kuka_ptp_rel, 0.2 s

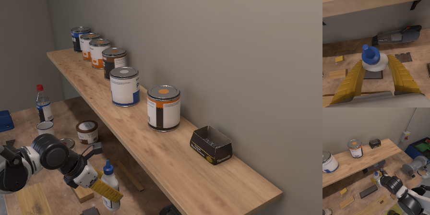R joints 34 18 152 -4 55 8, 454 -307 284, 44 -37 -82, -65 -76 -1, 63. Torso joints 328. Camera -170 -613 942, 85 21 -48, 23 -97 0

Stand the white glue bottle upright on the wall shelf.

PTP_REL {A1 5.14, A2 -7.26, A3 -7.69, A4 3.49, A5 -0.20, A6 -5.86}
GRIP(53.0)
